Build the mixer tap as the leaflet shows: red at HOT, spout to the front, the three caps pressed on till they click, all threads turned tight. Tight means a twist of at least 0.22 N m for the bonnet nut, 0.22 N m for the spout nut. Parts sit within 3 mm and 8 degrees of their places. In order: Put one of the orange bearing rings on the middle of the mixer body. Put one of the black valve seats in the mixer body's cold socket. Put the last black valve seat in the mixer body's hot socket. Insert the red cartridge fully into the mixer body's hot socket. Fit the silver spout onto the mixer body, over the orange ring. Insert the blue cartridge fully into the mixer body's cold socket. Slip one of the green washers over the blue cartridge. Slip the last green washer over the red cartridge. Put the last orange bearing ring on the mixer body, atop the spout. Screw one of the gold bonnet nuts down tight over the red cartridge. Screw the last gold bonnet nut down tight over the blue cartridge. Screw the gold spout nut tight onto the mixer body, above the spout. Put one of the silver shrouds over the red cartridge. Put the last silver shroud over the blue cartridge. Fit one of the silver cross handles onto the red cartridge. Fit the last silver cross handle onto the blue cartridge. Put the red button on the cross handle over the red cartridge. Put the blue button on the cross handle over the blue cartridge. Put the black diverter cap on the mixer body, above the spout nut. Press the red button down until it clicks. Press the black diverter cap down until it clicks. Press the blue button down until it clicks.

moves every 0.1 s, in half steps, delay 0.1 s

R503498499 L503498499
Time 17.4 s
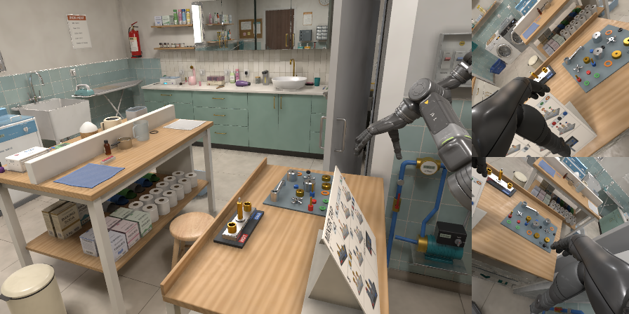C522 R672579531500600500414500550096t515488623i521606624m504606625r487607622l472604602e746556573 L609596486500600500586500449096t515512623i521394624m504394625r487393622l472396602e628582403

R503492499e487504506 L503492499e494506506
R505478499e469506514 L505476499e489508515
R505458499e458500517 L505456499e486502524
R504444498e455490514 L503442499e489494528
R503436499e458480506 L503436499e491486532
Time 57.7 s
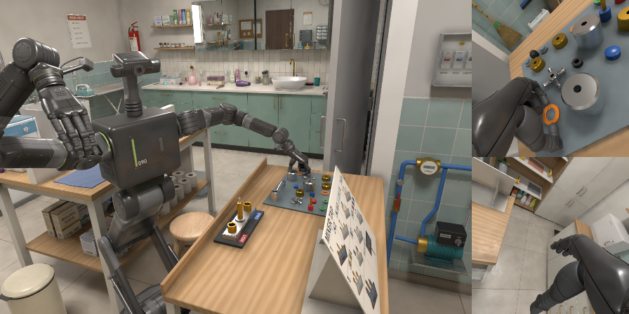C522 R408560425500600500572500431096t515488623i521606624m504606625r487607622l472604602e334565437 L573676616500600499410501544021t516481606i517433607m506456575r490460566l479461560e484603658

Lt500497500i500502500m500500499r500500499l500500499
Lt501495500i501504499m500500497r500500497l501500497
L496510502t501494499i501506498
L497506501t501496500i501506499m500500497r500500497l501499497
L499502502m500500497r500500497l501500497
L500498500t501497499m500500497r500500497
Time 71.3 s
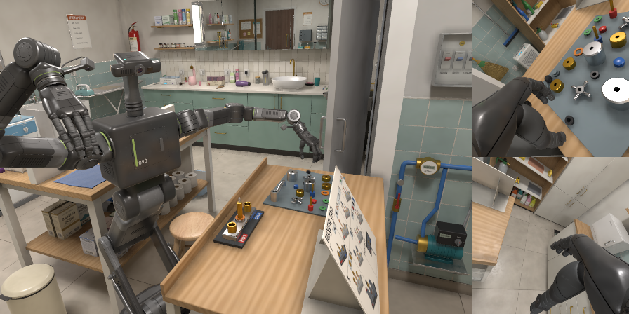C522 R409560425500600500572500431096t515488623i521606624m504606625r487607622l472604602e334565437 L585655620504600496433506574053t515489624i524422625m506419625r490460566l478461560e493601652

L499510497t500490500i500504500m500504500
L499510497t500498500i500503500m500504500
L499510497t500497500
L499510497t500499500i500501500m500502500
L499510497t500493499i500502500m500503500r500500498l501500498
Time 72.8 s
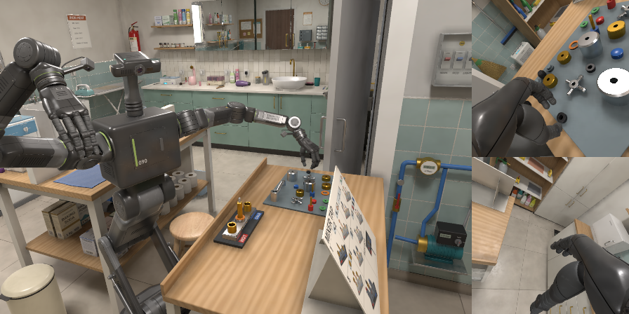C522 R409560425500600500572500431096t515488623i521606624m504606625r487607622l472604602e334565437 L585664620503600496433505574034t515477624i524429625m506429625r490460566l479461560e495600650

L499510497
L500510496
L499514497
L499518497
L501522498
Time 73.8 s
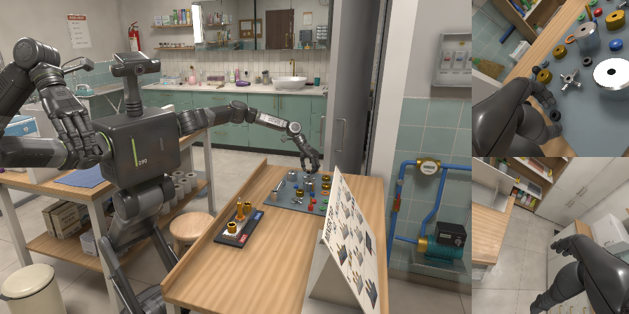C522 R408560425500600500572500431096t515488623i521606624m504606625r487607622l472604602e334565437 L585670619503600496433505574034t515477624i524429625m506429625r490460566l479461560e497599648

Lt500498500i500502500m500502500
Lt500496500i500508500m500508500
Li500507500m500504500
Lt500496500m500504500
Lt500495500i500503500m500504500
hold
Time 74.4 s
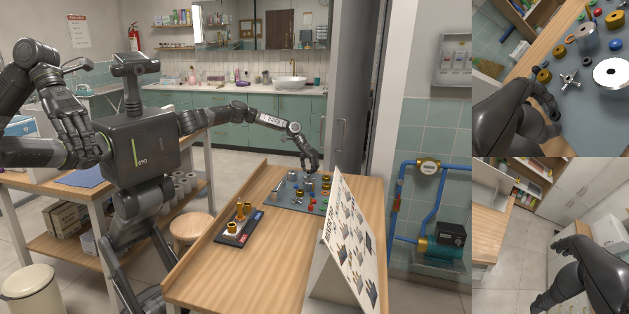C522 R408560425500600500572500431096t515488623i521606624m504606625r487607622l472604602e334565437 L585670619503600496433505574026t515476624i524436625m506435625r490460566l479461560e497599648

Lt500494500i500502500
Lt500493500
L501504498
Lt501493499i500502500m500502500
L501502498t501488497i500504499m500504499r500500498l500500498
L502488497t501484496i499505499m500505498r500500497l501500497
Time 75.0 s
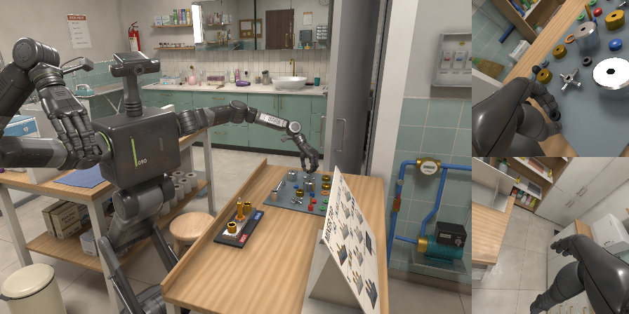C522 R408560425500600500572500431096t515488623i521606624m504606625r487607622l472604602e334565437 L585670620503600496433505574015t515470624i524440625m506440625r490460565l478461559e498599648

L500466496500502500500t500495499i500498500m500498500r500500501l501500500
L494434490500506500500r500500502
L481416480500510500500t499498500m500498501l500500502
L458430453501512498500
L434458426501512498500t500497500i500501500m500501500
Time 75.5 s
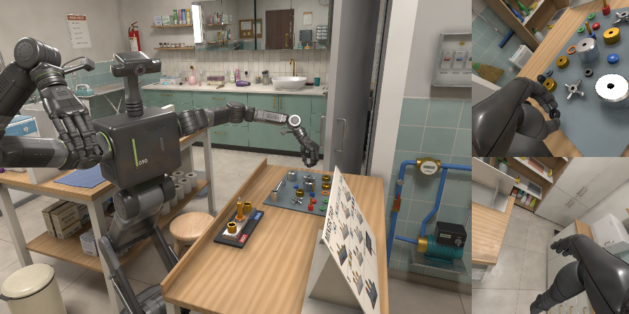C522 R409560425500600500572500431096t515488623i521606624m504606625r487607622l472604602e334565437 L582658616503600496437505578017t515468624i524437625m506437626r490460566l479461560e493601652

L420484406500514500500t501493498i499504499m500505498r500500498l500500498
L418492402499514502500t501492498i499505499r500500497
L419494401499512502500t501495498i499503499m500503498l501500497
L419494401500512500500t501496499m500503499r500500497
L416494401500512500500t501497499r500500497l501499498
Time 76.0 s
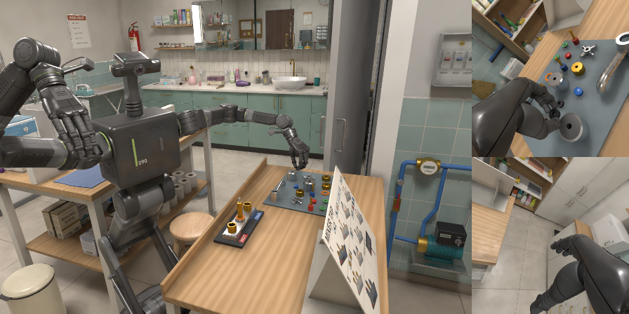C522 R409560425500600500572500431096t515488623i521606624m504606625r487607622l472604602e334565437 L563655594503600496445505584015t515468624i523438625m506438625r490460563l479461557e485602657

L418494402500514500500t500494499i500504499l500499498
L419494403499514502500t500493498m500504499r500499497l500500498
L419494403499514502500m500503499l500500498e511498493
L418494402499512502500t500494499i500503500r500499498l500499498e518498489
L419494401498512499500t500496499i500502500m500502499r500499499l500499499e525494484
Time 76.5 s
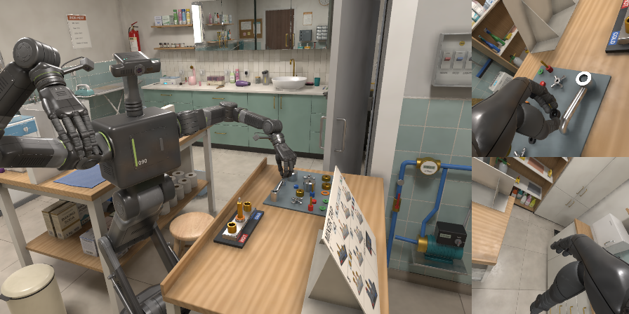C522 R409560425500600500572500431096t515488623i521606624m504606625r487607622l472604602e334565437 L542654569502600496455505589014t515468624i524438626m506439625r490459559l479459553e487600657

L418496402500512500500t500497499r500499500e533490478
L418494402500514500500t500497499m500501499r500500502l500500502
L419494403499512502500t500498499i499501499l500501502
L419496403499512502500t500498500m500501500r500501503l500501503
L419496403499512502500
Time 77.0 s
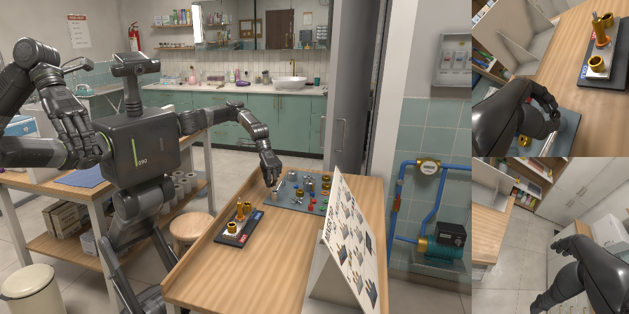C522 R408560425500600500572500431096t515488623i521606624m504606625r487607622l472604602e334565437 L525653549502600495464505593016t515469624i524438625m506438625r490459561l478460555e497597649

L419494403500514500500t501494499i500502500m500502500
L422494407500512500500t501493498i500503500m500503499r500499499l501500499
L428496413500510500500t500495499i500502500m500502499
L442500432498508499500t500497499e551484428
L461506455497506501500t500498499e532486447
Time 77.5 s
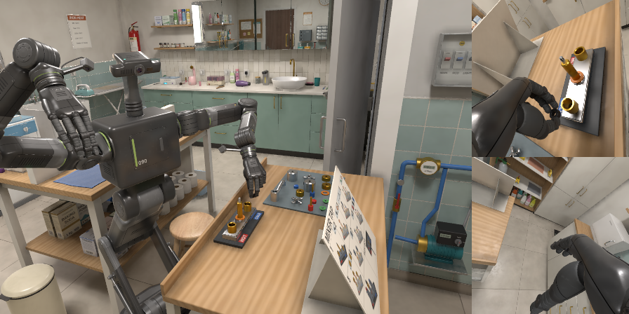C522 R409560425500600500572500431096t515488623i521606624m504606625r487607622l472604602e334565437 L507652528502600495473505596015t516468624i524438626m506438625r490458561l479460555e512592630

L481506477499504502500t500498499r500501501l500500501e516492472
Li500501499m500501499
Lt500498500m500501500r499501502
Ll500500501
Lt500494499i499503499m500503499
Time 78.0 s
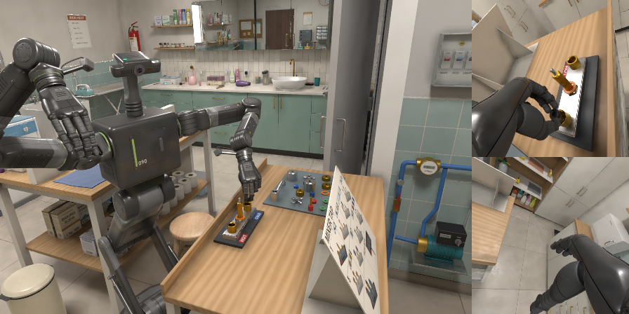C522 R409560425500600500572500431096t515488623i521606624m504606625r487607622l472604602e334565437 L505653525501600495474505597016t515468624i524438625m506438626r490460563l479460557e515591627

L502500501498500499500t501493498r500499498l500500499
L502504501496500495500t500495499l500499498
L502508501496500495500t500497499i500502500m500502499
L501512503496500495500
L502514501m500501500l501501501
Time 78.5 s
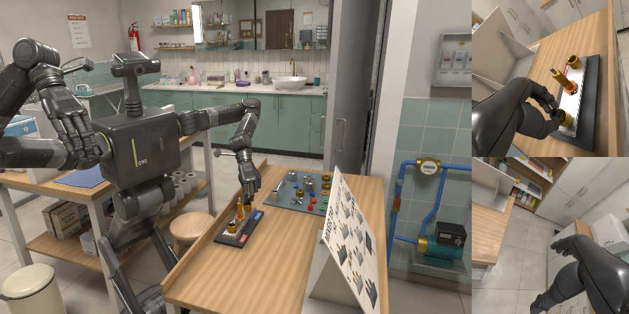C522 R409560425500600500572500431096t515488623i521606624m504606625r487607622l472604602e334565437 L505655525504600493474508596015t515468624i524438625m506439625r490459561l478459555e514592628

L502516501t500498500i500501500r500500501
L503512499
L500506500r500500502l500500501
Ll500500501
Lt500498499l500500501
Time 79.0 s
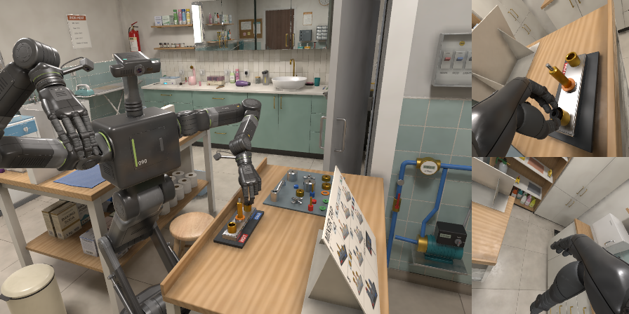C522 R408560425500600500572500431096t515488623i521606624m504606625r487607622l472604602e334565437 L505657525504600492474509596015t516468625i524438626m506438625r490459563l478460557e514593627

Lr500501501
Ll501500501
hold
Lt500499500i500501500m500501500
Lt500500501i500500501m500501500r500499499l499500499
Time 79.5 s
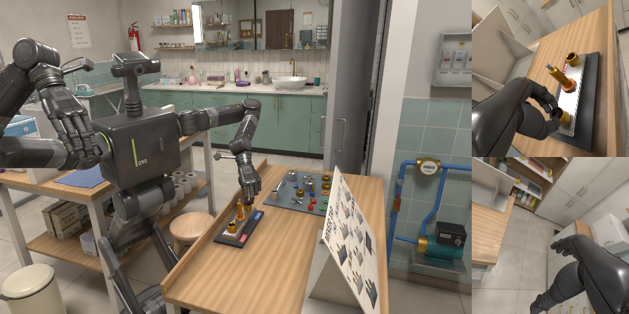C522 R409560425500600500572500431096t515488623i521606624m504606625r487607622l472604602e334565437 L505657525504600492474509596016t516468624i524438626m506438626r490460564l479460558e514593627

Lt500501500i500499500m500499500
L502498501t500502500i500498500m500498500
Lt500503499i500497499m500497499
Lt500504500i500497500m500497500
L500488500t500507500i500493500m500492500r500501501l501500501
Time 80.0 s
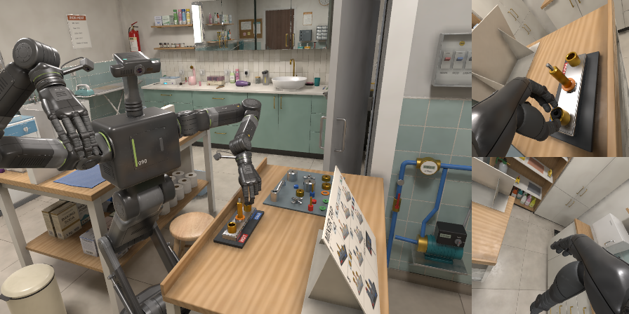C522 R409560425500600500572500431096t515488623i521606624m504606625r487607622l472604602e334565437 L505657525504600492474509596022t515472624i524435626m506435625r490459563l478461557e514593628

L500472500498498499500m500494500r500500502l501500502
L512460511500492500500r500500502
L537462532500480500500r500500502
L562474556502470501500l500500501
L582490574501464503500i499500499
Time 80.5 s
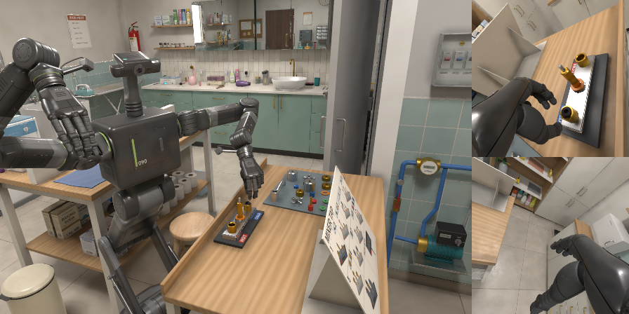C522 R409560424500600500572500431096t515488623i521606624m504606625r487607622l472604602e334565437 L511650530505600493464509593033t515477624i524429626m506429625r490459566l479461559e510593634

L591498582501462503500
L595502584499462502500
L593504583500464500500
L593504583502464501500
L593504583502464501500e460512534
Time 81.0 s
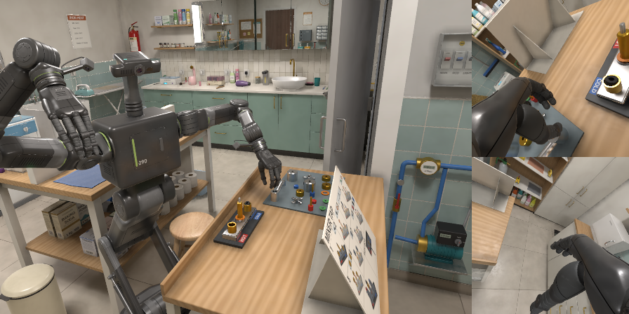C522 R409560425500600500572500431096t515488623i521606624m504606625r487607622l472604602e334565437 L533650550506600494438508578033t515477624i523429625m506429625r490459566l478461559e498596648

L595502584502464501500e466512527
L595502584502464501500e472514521
L593502583502462501500
L592504580502462501500
L592504580502464501500
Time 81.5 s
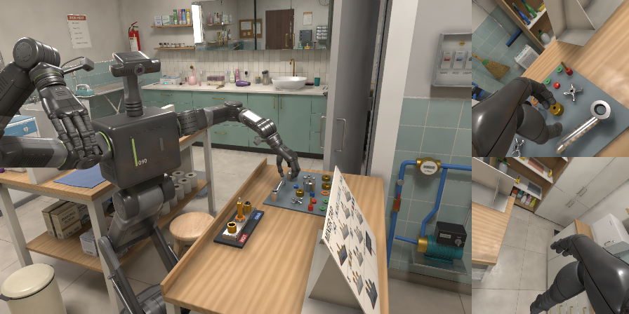C522 R409560425500600500572500431096t515488623i521606624m504606625r487607622l472604602e334565437 L554651570505600496418507556033t515477624i523429625m506429625r490459566l478461559e492598653

L592502580500464500500
L589502578500466500500
L575502566500470500500
L556500548502478501500
L534500529502486501500
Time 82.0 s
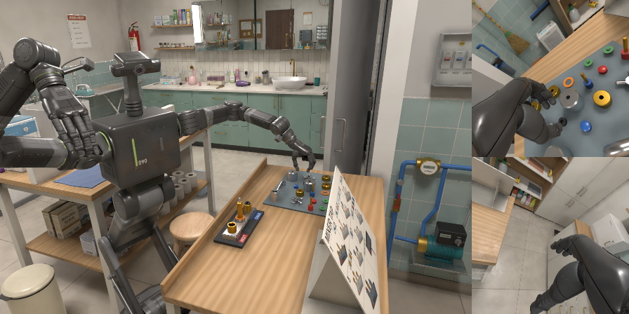C522 R409560425500600500572500431096t515488623i521606624m504606625r487607622l472604602e334565437 L574652588505600498406505533033t515477624i523429625m506429625r490459566l478461559e493598652

L515500513
hold
L499498497501500498500
hold
hold
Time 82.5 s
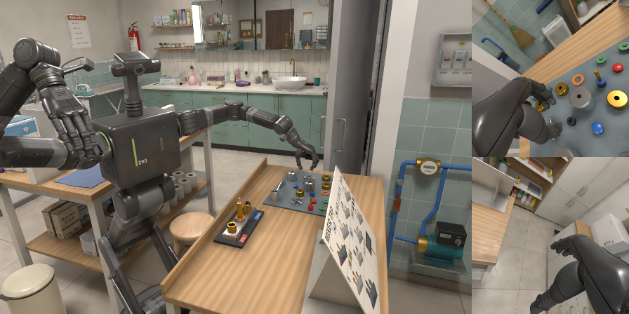C522 R409560425500600500572500431096t515488623i521606624m504606625r487607622l472604602e334565437 L575652589505600498405505531033t515477624i523429625m506429625r490459566l478461559e493597652

hold
hold
L499498497
L500498496
hold
L499498497
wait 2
L499512497
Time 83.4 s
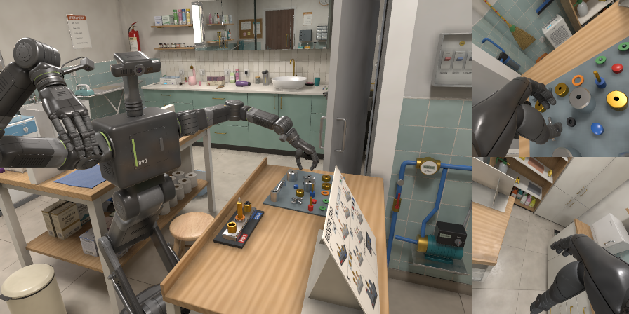C522 R409560425500600500572500431096t515488623i521606624m504606625r487607622l472604602e334565437 L575652589505600498405505531033t515477624i523429625m506429625r490459566l478461559e493597652

L499528497
L499550497
L501562498
L501568498
L501560498
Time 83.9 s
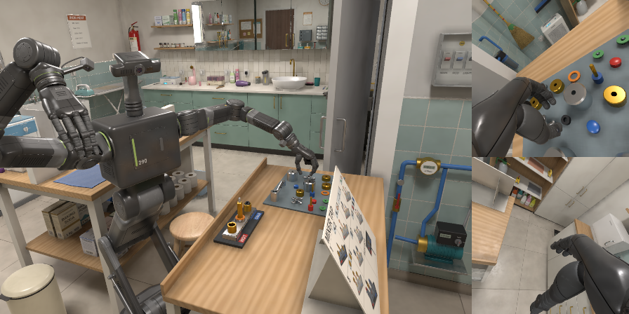C522 R409560425500600500572500431096t515488623i521606624m504606625r487607622l472604602e334565437 L575662588505600498405505531033t515477624i523429625m506429625r490459566l478461559e495597650

L499546497
L498530499
L500514500
hold
hold
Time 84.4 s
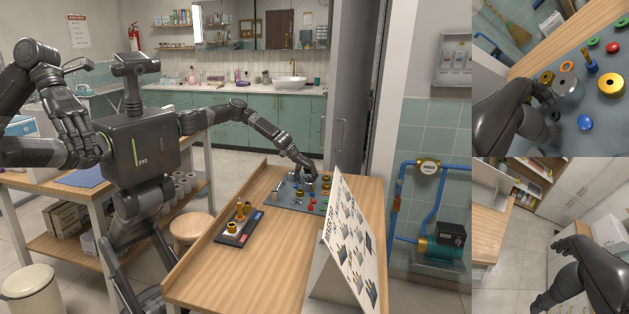C522 R409560425500600500572500431096t515488623i521606624m504606625r487607622l472604602e334565437 L575670588505600498405506531033t515477624i523429625m506429625r490459566l478461559e497596649

Lt499500500
hold
Lt500495500i500504500m500505500
Li500509500
Lt500495500i500506500m500505500
L501504498t500494500i500504500m500505500
Li500502500
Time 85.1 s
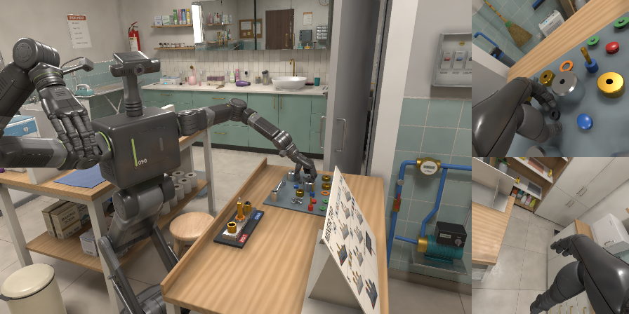C522 R408560425500600500572500431096t515488623i521606624m504606625r487607622l472604602e334565437 L575670588505600498405505531025t515476625i523436625m506435625r490459566l478461559e497596649

L501504498500500500500t500493499
Lt500494499
L503504499t501490498i500502500m500503499r500500499l501500499
Lt501486497i499504499m500505498r500500497l501500497
Lt501487497i499505499m500505498
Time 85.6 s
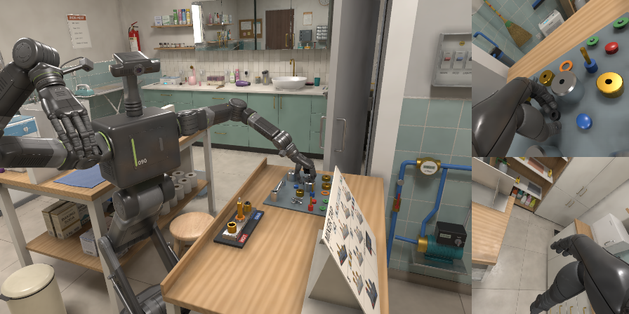C522 R408560425500600500572500431096t515488623i521606624m504606625r487607622l472604602e334565437 L575670588505600498405505531016t515470624i523439625m506440625r490459565l479461558e497596649

L503494499t501489497m500505498r500500497
L501478498500502500500i500504499r500500497l501500498e490506506
L501448498500506500500l501500498e483508513
L498420496500512500500t500491498r500500497l500500498e478510518
L485406482500518500500t500492498m499504499l500500498
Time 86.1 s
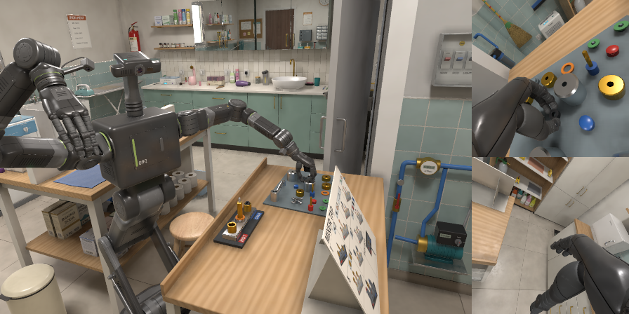C522 R409560425500600500572500431096t515488623i521606624m504606625r487607622l472604602e334565437 L575665588505600498406505533014t516468624i524439625m507440625r490460561l479461555e495598651

L462414458500524500500t500493498r500499497l500500498
L442434432500526500500t500495498i499502499m500503499l500499498
L429456415500526500500t500496499m500502499
L424472408500524500500t500497499r499499500l500499500
L420478406500522500500t500493499i500503499m500503499
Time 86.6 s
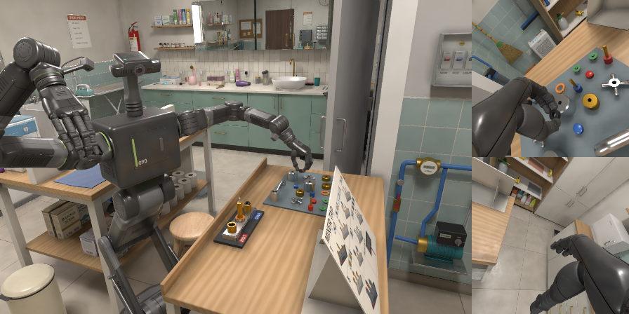C522 R409560425500600500572500431096t515488623i521606624m504606625r487607622l472604602e334565437 L562648573505600497415506552015t515469624i523439625m506440625r490459558l479460552e494598652

L420478406500522500500t500490498i500504499m500505499r500499499l500499500
L420478406500522500500m500505498l500499499
L422478407499522502500i499505499r500499498
L422480407501522503500t500494498i499503499m500504498
L422478407499524502500t500495499i500502500m500503499r499500500
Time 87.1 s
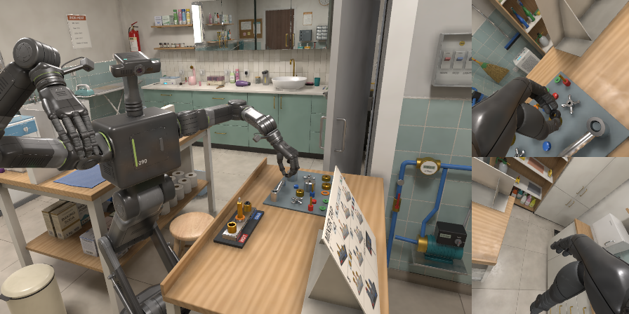C522 R409560425500600500572500431096t515488623i521606624m504606625r487607622l472604602e334565437 L545644554504600496424506565014t515469624i524440625m506440625r490457557l478458552e501595645

L420478406500524500500t500496499m500502500r500500502l501501501
Re500500500 L420476406500524500500t500497499i500501500r500501503l501501502e549474438
L419478408500522500500t500498499m500502499r500501503l501501503e550468429
L421476409500522500500r500501503l500501503
L421480409500522500500t500498500i500501500m500501499r500501503l500501503
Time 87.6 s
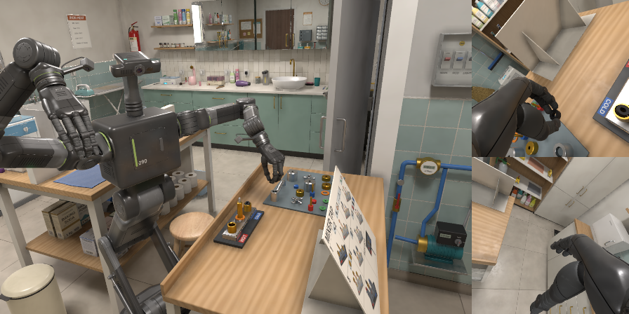C522 R409560425500600500572500431096t515488623i521606624m504606625r487607622l472604602e334565437 L527639532504600496438506578016t515470624i524439625m506440625r490459560l479460554e512589630

L422478407499522502500
L420478406499522502500t500496499m500502499
L419482408499524502500e533466394
L421490409500524500500t500497499e527470391
L424510411500526500500t500498500m500501500r500500501e521482390
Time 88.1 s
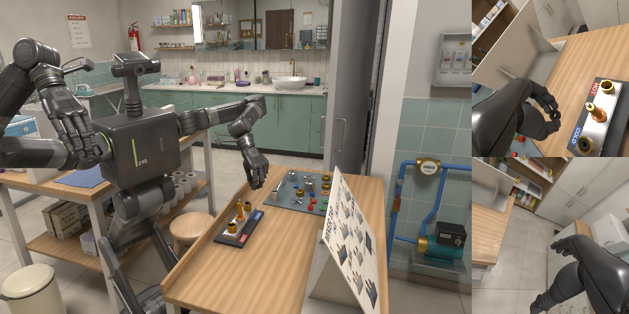C522 R409560425500600500572500431096t515488623i521606624m504606625r487607622l472604602e334565437 L508635510502600496453505588015t515470624i524439626m506440625r490459562l478460556e521582606

L428534417500526500500e517502394
L437562429500526500500t500498500l501500501e510518402
L449580443498524499500r500500501e508532422
L464578459497520501500
L475562474497514501500l500500501
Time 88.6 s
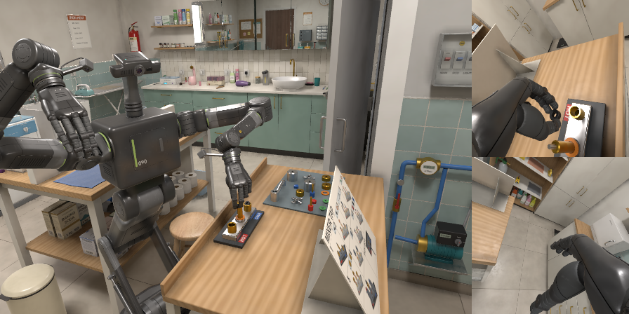C522 R409560424500600500572500431096t515488623i521606624m504606625r487607622l472604602e334565437 L492648491502600496474505596016t515470625i524439626m507439625r490459564l479461557e524586585

L487538486499508502500
L495518497r500500501
hold
hold
hold
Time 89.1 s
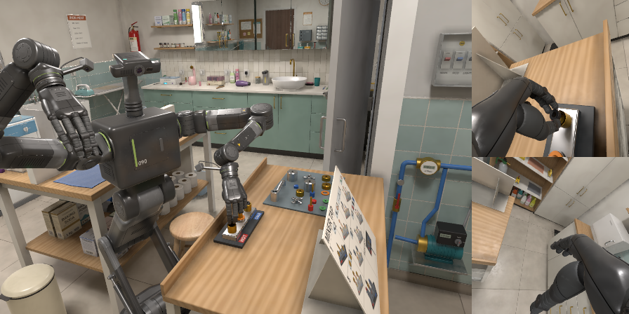C522 R409560424500600500572500431096t515488623i521606624m504606625r487607622l472604602e334565437 L490653489501600495477505597016t515470625i524439626m507439625r490459564l479461558e524589582

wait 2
L502498504
L501496505
hold
L501498503
hold
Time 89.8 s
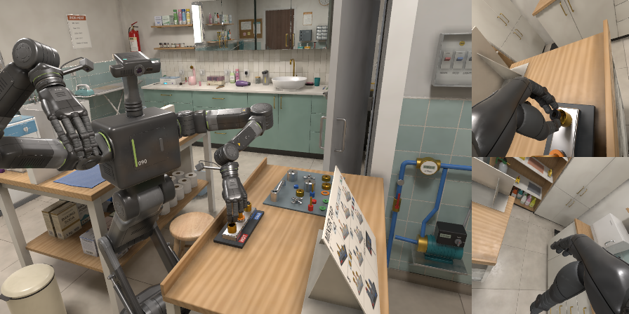C522 R409560424500600500572500431096t515488623i521606624m504606625r487607622l472604602e334565437 L490653490501600495477505597016t515470625i524439626m507439625r490459564l479461558e524589583

hold
L502502501498500499500
L502506501
L502510501498500499500
L502512501498500499500
L502512501
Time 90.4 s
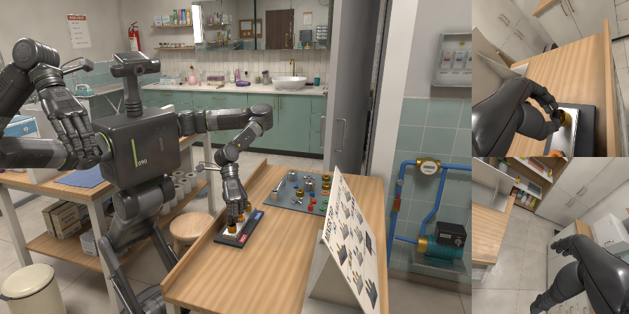C522 R409560424500600500572500431096t515488623i521606624m504606625r487607622l472604602e334565437 L491655490502600494477506597016t515470625i524439626m507439625r490459564l479461558e524590583

L501514503
hold
hold
hold
hold
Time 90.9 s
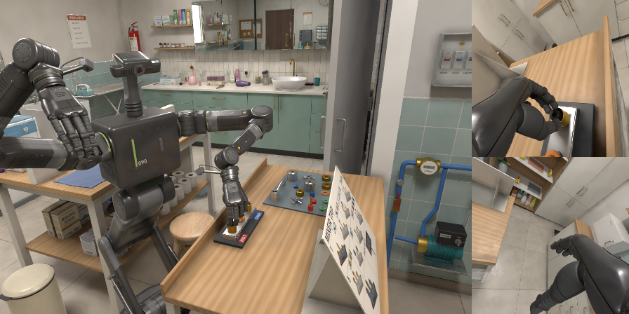C522 R408560424500600500572500431096t515488623i521606624m504606625r487607622l472604602e334565437 L491657490502600494477506597016t515470625i524439626m507439625r490459564l479461558e524592583

L502500501
hold
Lt500499500i500500499m500501500
L499498502t500499500i499500500m500499500
Lt500501500i500499500
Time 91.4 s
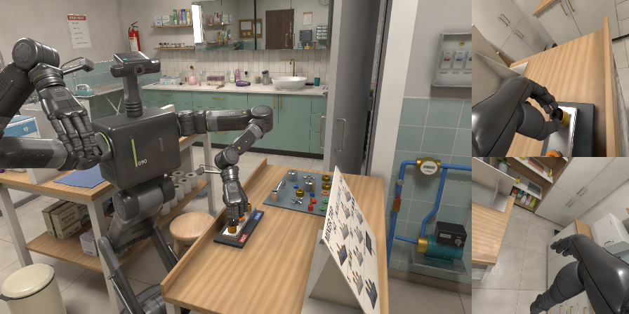C522 R408560424500600500572500431096t515488623i521606624m504606625r487607622l472604602e334565437 L491657490502600494477506597016t515470625i524439625m507440625r490459564l479461558e524592583

Lt500502500i500498500m500498500
L502498501t500503500i500498500m500498500
Lt500503500i500497500m500497500
L501490503t500507500i500491500m500491500
L501476503r500500501l500500501
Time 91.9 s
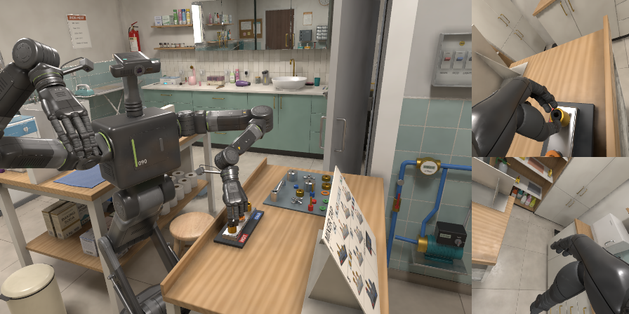C522 R409560424500600500572500431096t515488623i521606624m504606625r487607622l472604602e334565437 L491657489502600494477506597023t515474625i524436625m507436625r490459564l479461558e524591583

L501452503t500503500
Re500500500 L503426502e496454511
L519418511e496450528
L549436528e497464558
L576466544e496484580
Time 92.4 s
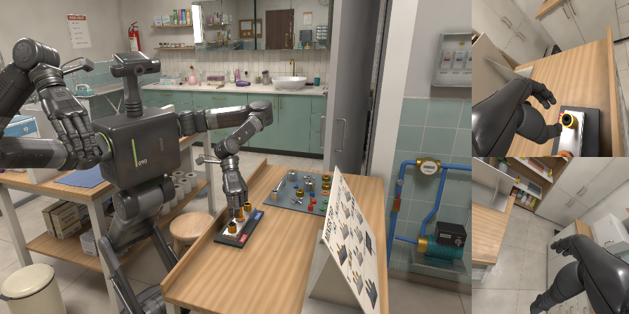C522 R408560424500600500572500431096t515488623i521606624m504606625r487607622l472604602e334565437 L494642491502600494477507597034t515478625i524428625m507429626r490459565l478461559e524583588

L596492555
L603506557
L603510557
L602512556
L602512556
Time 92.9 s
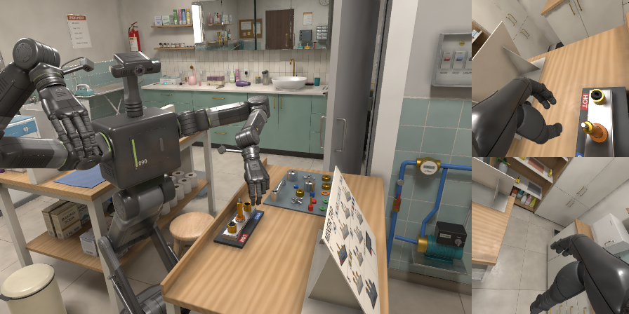C522 R409560425500600500572500431096t515488623i521606624m504606625r487607622l472604602e334565437 L517643504502600494477507597034t515478625i524428625m507429626r490459565l478461559e521586608

L600512555e485510551
L603510554
L603512554
L603512557502498501500
L600512555
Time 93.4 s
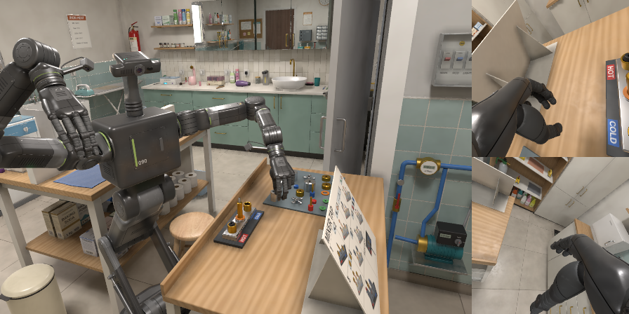C522 R409560425500600500572500431096t515488623i521606624m504606625r487607622l472604602e334565437 L541646517501600494477506597034t515478625i524428625m507429626r490459565l478461559e518589619

L600512555
L599512552501500498500
L593510551e503504499
L579508543
L562504533
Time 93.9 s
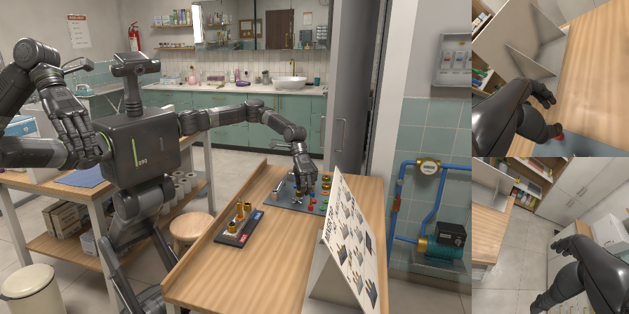C522 R409560425500600500572500431096t515488623i521606624m504606625r487607622l472604602e334565437 L562649528501600495476506597034t515478625i524428625m507429626r490459565l478461559e518591620

L537504519
L517500510
hold
hold
hold
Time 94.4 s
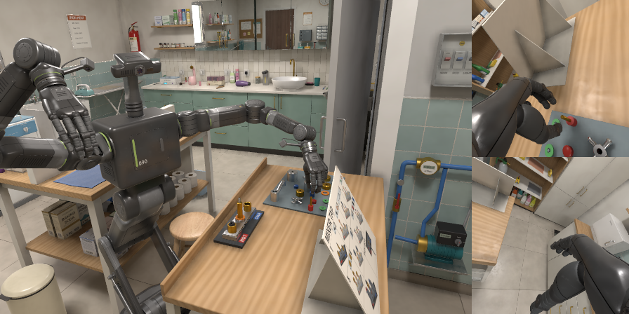C522 R409560425500600500572500431096t515488623i521606624m504606625r487607622l472604602e334565437 L569649532501600495476506597034t515478625i524428625m507429626r490459565l478461559e518592619

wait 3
L498500499
hold
hold
L498498499
hold
hold
L498512499
L499528497
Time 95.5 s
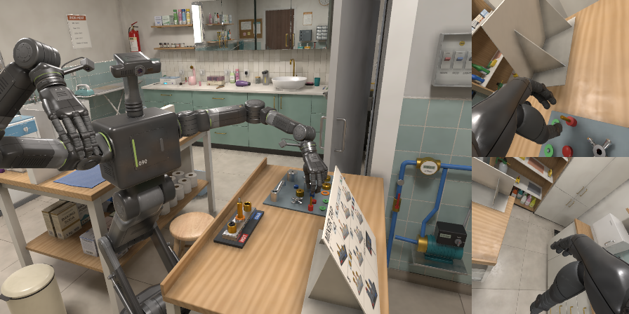C522 R409560425500600500572500431096t515488623i521606624m504606625r487607622l472604602e334565437 L569650531502600495476506597034t515478625i524428625m507429626r490459565l478461559e518592619

L499548497
L499560497
L498564499
L500562500
L500550500
